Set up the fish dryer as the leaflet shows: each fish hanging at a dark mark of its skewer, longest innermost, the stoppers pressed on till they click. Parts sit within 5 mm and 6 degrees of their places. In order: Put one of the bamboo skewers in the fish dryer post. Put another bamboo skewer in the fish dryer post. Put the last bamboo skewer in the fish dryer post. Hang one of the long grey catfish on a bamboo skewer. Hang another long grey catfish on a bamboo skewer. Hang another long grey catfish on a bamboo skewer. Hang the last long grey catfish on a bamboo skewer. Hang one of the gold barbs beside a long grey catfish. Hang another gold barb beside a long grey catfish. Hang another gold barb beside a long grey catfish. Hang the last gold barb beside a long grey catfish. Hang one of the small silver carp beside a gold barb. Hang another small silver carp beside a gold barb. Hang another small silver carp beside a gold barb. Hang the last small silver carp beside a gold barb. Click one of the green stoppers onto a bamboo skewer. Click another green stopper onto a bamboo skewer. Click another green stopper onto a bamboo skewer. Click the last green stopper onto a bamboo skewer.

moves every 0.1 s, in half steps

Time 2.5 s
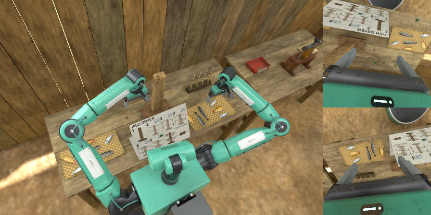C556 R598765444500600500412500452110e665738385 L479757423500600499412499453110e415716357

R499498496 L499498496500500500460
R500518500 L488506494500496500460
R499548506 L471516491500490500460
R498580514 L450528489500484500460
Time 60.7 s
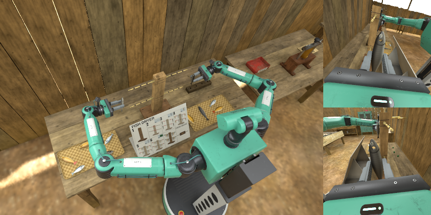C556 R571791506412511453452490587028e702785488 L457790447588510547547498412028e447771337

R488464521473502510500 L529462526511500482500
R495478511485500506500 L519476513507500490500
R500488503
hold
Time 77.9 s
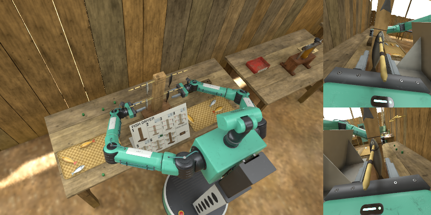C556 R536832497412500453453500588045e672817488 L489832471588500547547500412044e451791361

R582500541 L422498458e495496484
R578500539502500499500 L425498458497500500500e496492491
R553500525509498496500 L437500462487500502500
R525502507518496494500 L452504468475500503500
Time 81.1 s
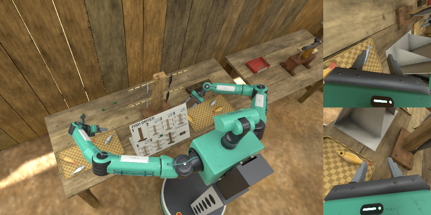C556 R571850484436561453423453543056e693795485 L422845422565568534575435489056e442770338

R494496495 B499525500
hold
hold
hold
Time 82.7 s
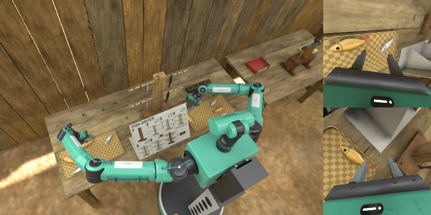C556 R569852476455580460411456513056e685790484 L401850405549584525579445527056e437771331

R517506485522476486500 L453510455473472514500e498502494
R518508487521476485500 L451512457475472513500
R518506487521474485500 L450510455476470515500
R518506487519474486500 L450508455476470515500
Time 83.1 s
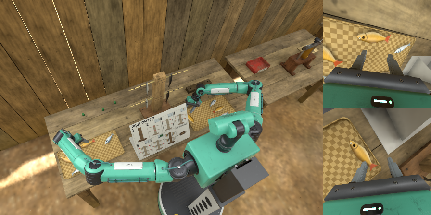C556 R572854474470589466407465490056e681786487 L390853396535592518575460553056e437770328

R518506487518474484500 L453508455477470517500e500506493
R519506486517474485500 L453508455480470517500
R518504487515474484500 L451510454480468517500
R518504487515474484500 L450508455481468519500
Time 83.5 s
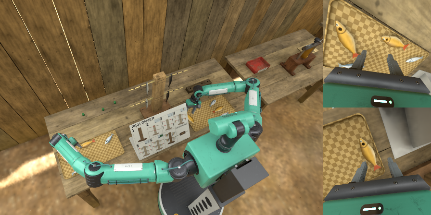C556 R575855471484595472407476472056e675784489 L381855388523597511566476571056e437771326

R518506487514474482500 L451508457483468520500
R518506487514474482500 L451508454484468519500e499508496
R518504487513472483500 L453506455487468519500
R518502487511474485500 L455506459489470518500
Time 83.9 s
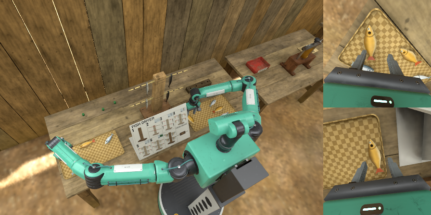C556 R579857469502598482414493450056e669781491 L369857377506600503548495588056e437772324

R515502489509480486500 L464502467490476517500
R511500495506488491500 L481500481494486509500
R506500498 L495498494
hold
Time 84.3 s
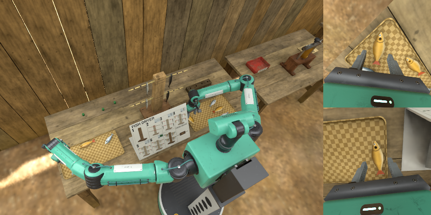C556 R580857468509599486417499444056e665780492 L365858374501600500540500592056e437772324

hold
hold
hold
R503518500e496506501 L506520501498494501500
R506534501497502500500e493510500 L509542506498488501500
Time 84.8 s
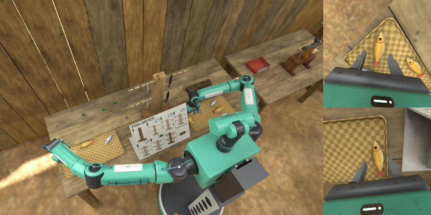C556 R581860468509599485417499444056e664780492 L365861374501600499537501593056e437772325

R506542501e494520499 L508536504500490500500
R503534500500500500500e494520499
R503524498e494516499
R504510499e496502501
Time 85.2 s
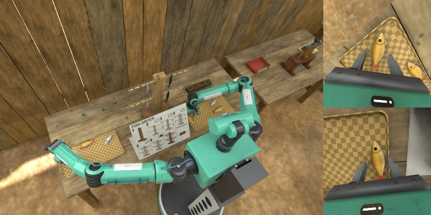C556 R581866468509598485417499444056e664784491 L365864375501600499534500594056e437774326

R517504510e513500498 L503496500
R529500519e526496496
R530500518
R520498510
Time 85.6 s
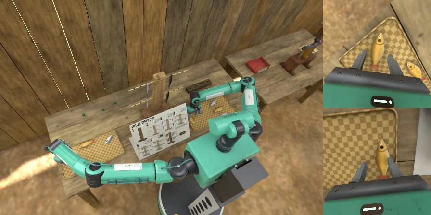C556 R585867471509598485417499444056e668783491 L366864375501600499535500594056e437774327

R502498499
R487500489 L502500499
R487506489 L502514499
R496510495 L502526499
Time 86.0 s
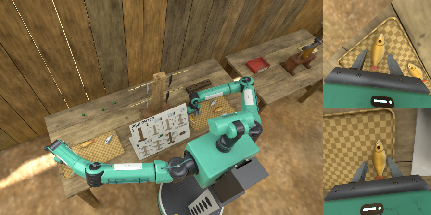C556 R583867470509598485417499444056e666784491 L365867375501600499534500594056e437775327

R502508499 L504522499
R502504499 L504510499
hold
R502500499
hold
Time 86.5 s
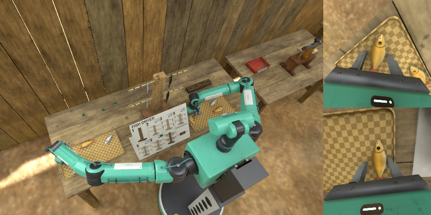C556 R583868469509598485417499444056e666784491 L366869375501600499535500594056e437776328

R502500499500500500478 L502496499498500501477
hold
hold
hold
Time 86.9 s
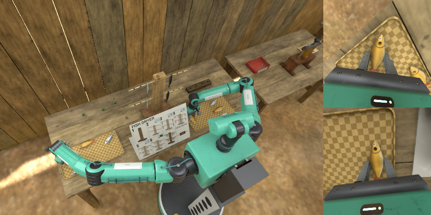C556 R583869469509598485417499444037e666784491 L365869375500600499535501594036e437776329

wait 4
L503496498
hold
hold
hold
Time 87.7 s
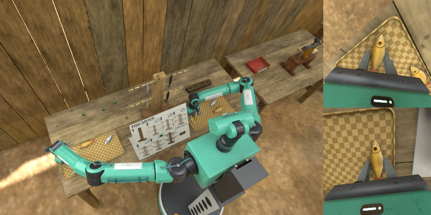C556 R583869469509598485417499444036e666784491 L365869375500600499535501594036e437776328

R503482500 L504480499
R503464500 L504462499
R503454500 L502452499
R503458498498502501500 L504454499502502499500
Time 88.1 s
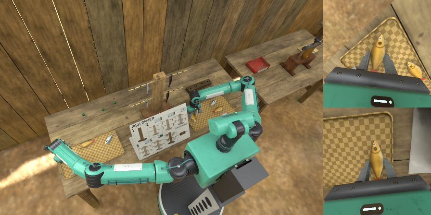C556 R583863470509598485417499444036e667782491 L365864375500600499535501594036e437774326

R500462503496508505500 L513460508505510494500
R496468505494516512500 L523462515508520487500
R496468508490522517500 L534460522511528485500
R496466508487524517500 L538458524513532483500
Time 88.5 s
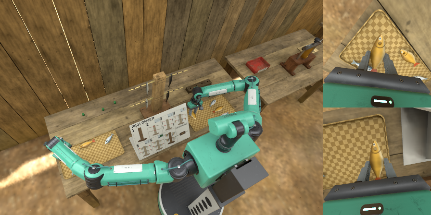C556 R582856471501598480412491453036e673780490 L369856378508600503546493589036e437772324

R495464511487524517500 L539458526514532482500
R494464512486524518500 L540458528516532481500
R492462513485524516500 L541460529517532483500
R494462512485524516500 L544458530518532484500
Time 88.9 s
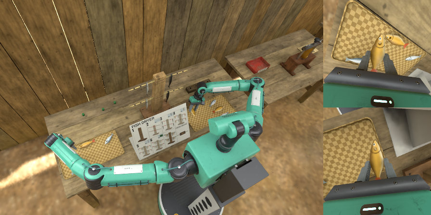C556 R580847474483594470407475473036e681780487 L378847385524596512565475572036e437771323

R494462512485524516500 L545458531519532486500e501492504
R493462515482524516500 L547458530521532485500e501492504
R495462516482524516500 L546458533522530486500e499496506
R495462516481524514500 L548460532524530485500e499498506
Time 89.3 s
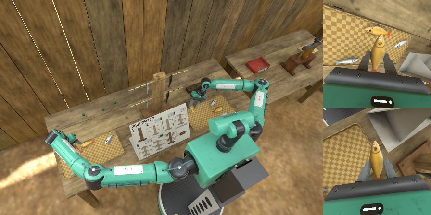C556 R579840477467587463407463493036e688780484 L387839392537591519576458551036e437770322

R493462515481522514500 L549458533524530485500
R492460516481522514500 L548458535525530487500
R495462516478522514500 L549460536526528488500
R496462518478522514500e514498492 L552458537526526488500
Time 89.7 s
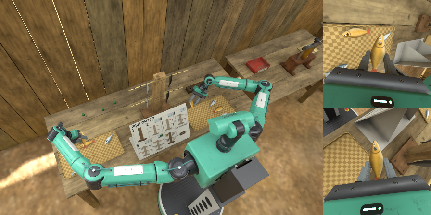C556 R577832480453577457412455514036e693781482 L397831399550583526579444525036e437769323

R496460518478520514500 L553458535529526489500
R494460519478520514500 L552460537529526489500
R494460519475518513500 L552460537530526490500
R494460519474518512500 L554458540530524490500
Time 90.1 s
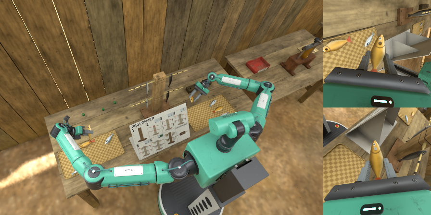C556 R575824485441565452420452534036e696781480 L407823407561572532577436498036e437770322

R495460521474518512500 L554458540533522491500
R495460521475518513500 L554460537533522491500
R495460521474516512500 L554460537533522491500
R494458522474514512500 L554458540534520492500e499498513
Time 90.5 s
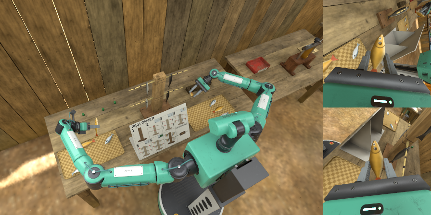C556 R574815489430550449429454553036e698783479 L418815416571560537570435471036e437771323

R494460522472514513500 L555458542537518493500
R495460521472514513500 L555458542537518493500
R495458521471512511500 L557460540537518493500
R497458522471512511500 L557460540537516493500
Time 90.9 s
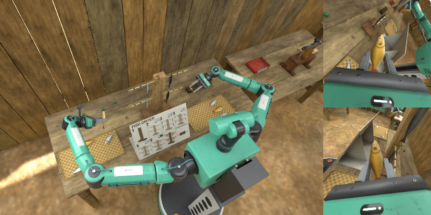C556 R573808494423536448437460566036e698785479 L428808423578548541563442449036e437771324

R497460522471512511500e492508503 L554460540537514493500
R497458522471510511500e492506503 L555458542537512493500
R497458522471508511500e491508504 L557458540538510494500
R497460522469508512500e492510503 L557458540538510494500
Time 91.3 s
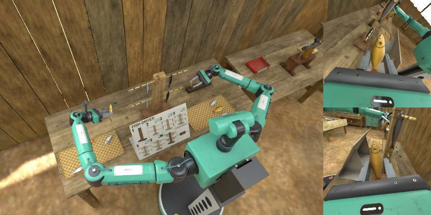C556 R571799499416516448445472579036e697786479 L440799433584531545554458427036e437773326

R498458524469508512500e492510503 L554460540538510494500
R498458524471506511500e486514505 L555458542541508495500
R498458524471506511500e486514505 L557458540541506495500
R497458522469504512500 L554458540541504495500
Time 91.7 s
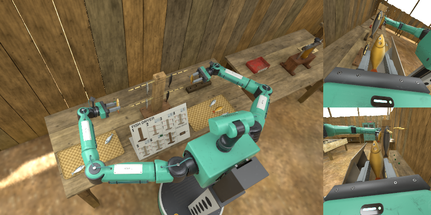C556 R570792504413501450450485585036e696789479 L450791441587516546549476416036e437775329

R497456522468504511500 L554458540541504495500
R497460522471502511500 L553460538538502494500
R500470517477502509500 L540470528526502496500
R501482509488502507500 L522482513516500498500
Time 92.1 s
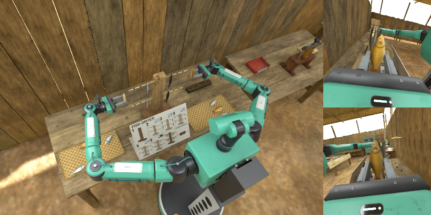C556 R570784509413483453453500588036e693791480 L460784450588501547547498412036e437778334

L508490504
R500494497498500501500
R500498497 L502498499
hold
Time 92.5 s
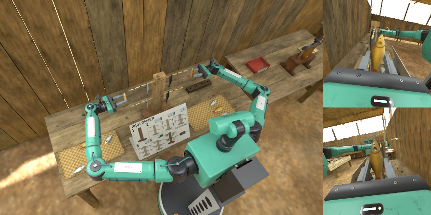C556 R569783509413482454453501588036e693791480 L461783450588500547547500412036e437778334

hold
hold
hold
R500498497 L500500497
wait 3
